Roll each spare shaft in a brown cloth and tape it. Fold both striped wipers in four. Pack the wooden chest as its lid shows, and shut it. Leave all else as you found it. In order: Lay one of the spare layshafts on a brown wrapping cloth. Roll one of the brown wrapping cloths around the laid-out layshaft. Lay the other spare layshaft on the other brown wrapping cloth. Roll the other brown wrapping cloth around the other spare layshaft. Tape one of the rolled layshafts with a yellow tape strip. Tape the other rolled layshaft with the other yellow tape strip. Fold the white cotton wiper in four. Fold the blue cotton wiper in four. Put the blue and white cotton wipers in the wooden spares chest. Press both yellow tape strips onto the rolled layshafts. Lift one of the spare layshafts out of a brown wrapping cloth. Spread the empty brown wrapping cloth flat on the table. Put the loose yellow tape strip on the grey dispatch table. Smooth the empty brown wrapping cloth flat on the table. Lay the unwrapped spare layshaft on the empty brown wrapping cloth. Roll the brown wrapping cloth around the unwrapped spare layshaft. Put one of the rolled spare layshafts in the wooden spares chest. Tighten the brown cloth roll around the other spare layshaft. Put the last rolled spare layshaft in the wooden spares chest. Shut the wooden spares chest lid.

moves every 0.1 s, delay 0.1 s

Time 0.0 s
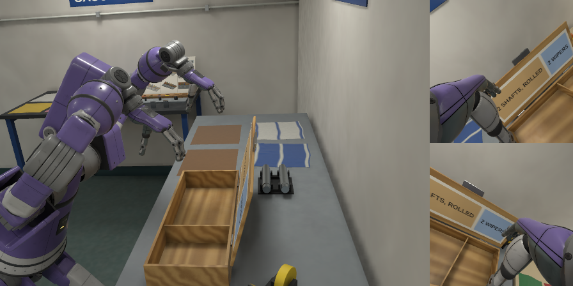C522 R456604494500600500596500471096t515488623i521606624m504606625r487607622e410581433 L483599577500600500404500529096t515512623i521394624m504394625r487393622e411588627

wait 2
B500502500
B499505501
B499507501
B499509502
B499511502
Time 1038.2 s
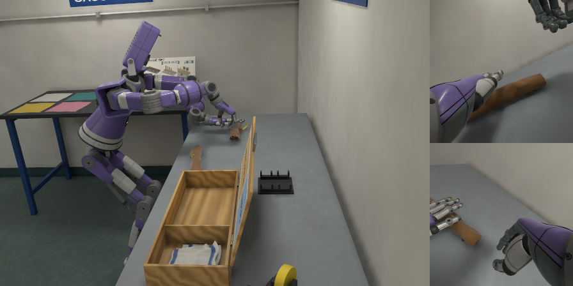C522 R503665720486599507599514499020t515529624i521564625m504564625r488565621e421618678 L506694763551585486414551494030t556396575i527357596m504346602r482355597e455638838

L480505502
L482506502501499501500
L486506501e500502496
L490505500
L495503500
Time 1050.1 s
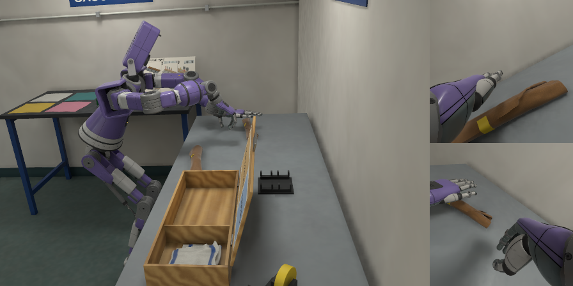C522 R503665720486599507599514499020t515529624i521564625m504564625r488565621e421618678 L531685769546588489411546498029t554395574i527357596m505346602r482355598e456630837

L488484519503503505500e498479522
L489484520503503506500
L490485521503503506500
L491486522503503506500
L491486522503503506500
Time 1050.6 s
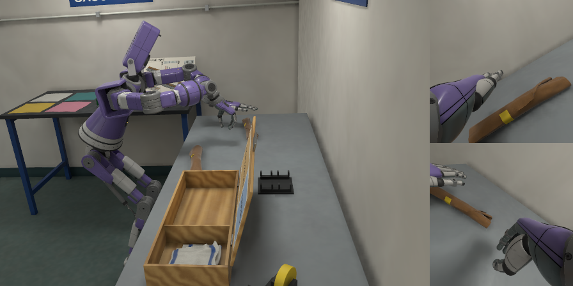C522 R503665720486599507599514499020t515529624i521564625m504564625r488565621e421618678 L525678779538592490408538504029t556396574i527357596m505346602r482355598e454621850

L491486522503503506500
Re501500500 L491487523503503506500e491483522
L492488524503503506500e490483521
L493489524503503505500
L493489525503503505500
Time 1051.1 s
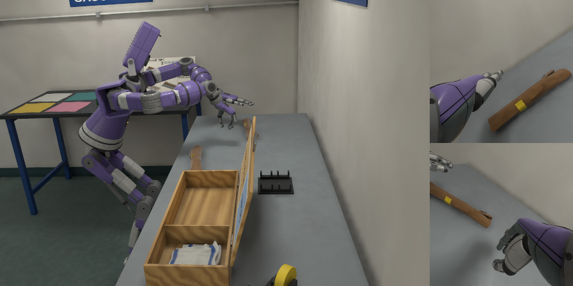C522 R503665720486599507599514499020t515529624i521564625m504564625r488565621e421618678 L519671791528596493405528510029t556396574i527357596m505346602r482355598e449613861

L493490525503503505500
L494491526503503506500
L495493526502503505500e487491520
L495493525502503505500
L495495522502502504500
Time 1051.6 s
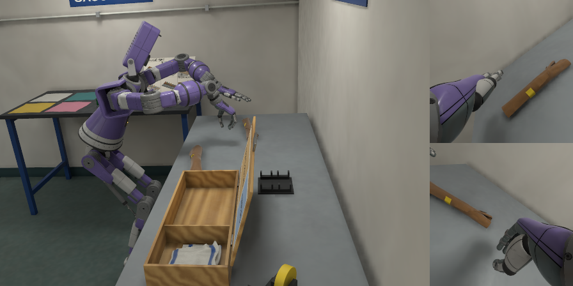C522 R503665720486599507599514499020t515529624i521564625m504564625r488565621e421618678 L515666804519598496403519517029t556396574i527357596m505346602r482355598e442609872

L496496518502502504500
L498497514502501503500
L500498509
L500500504
hold
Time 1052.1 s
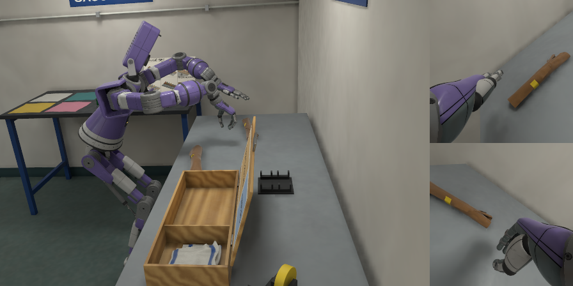C522 R503665720486599507599514499020t515529624i521564625m504564625r488565621e421618678 L513665812514599498403514519029t556396574i527357596m505346602r482355598e438607877

hold
R502500503t500494500i500506500m500506500r500506500 L500500501
R504500508t500488500i500512500m500511500r500511500 L500501502
R507500513500500499500t500484500i500516500m500514500r500512501 L500501503500501500500
R509500516t500485500i500515500m500515500r500513501 L499501504
R512500520500500498500r500510500 L499501505
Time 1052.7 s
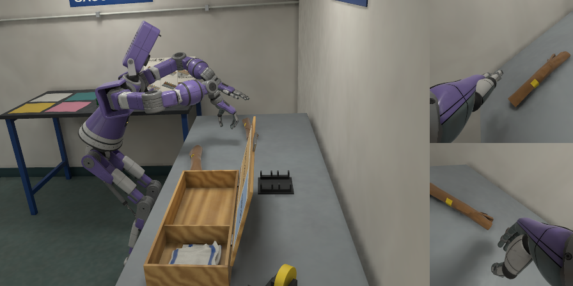C522 R505665722487599507599514499041t515519624i521575626m504574625r488575621e423618680 L513665812514599498403514520029t556396574i527357596m505346602r482355598e438607878

R513501522499500498500 L499501505501501501500
R514501523499500498500 L499501506
R514501524499500498500 L499500506501501500500
R514500524500500498500 L499501506
R514501523500500498500 L499501505501501500500
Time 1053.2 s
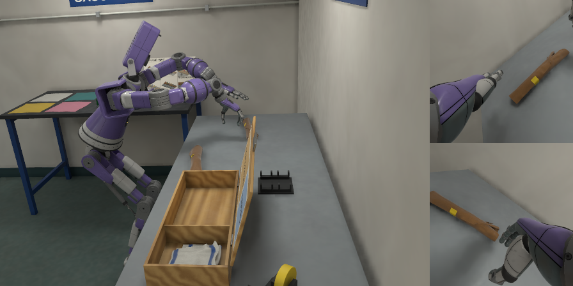C522 R511665734490599506599511499060t515509624i521584626m503584625r488585622e430617688 L512665815513599499403513521029t556396574i527357596m505346602r482355598e436608880

R514501523500500498500 L499501506
R514501523499500498500 L499501506
R514501523499500498500 L499501506500501500500
R515502523499500498500 L499501505
R515502523500500498500 L499501505501501501500
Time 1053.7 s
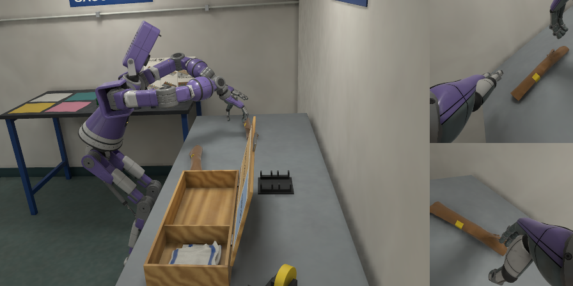C522 R518666746492600505600508499060t515509624i521584626m503585625r488585622e437618698 L512666818513599500404513523029t556396574i527357596m505346602r482355598e435609882

R515502523500500498500 L499501505501501501500
R515503522500500498500 L500500506501501500500
R515504522500500498500 L499501506
R515505522500500498500 L499501505501501500500e497496502
R516506522500500498500 L499501505e497496502
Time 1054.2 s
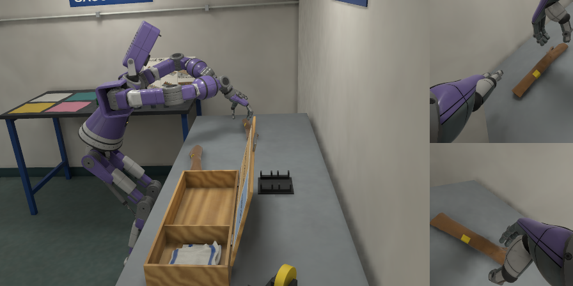C522 R525667758495600505600505499060t515509624i521584626m504585625r488585622e442619711 L511666821513599501404512525029t556396574i527357596m505346602r482355598e433609884

R516508521500500498500 L500500506501501500500e497499503
R515509521500500498500 L499501506
R514512520500500497500 L499501506500501501500
R511516517499500497500 L499501505500501501500
R507522510 L499501505501501500500
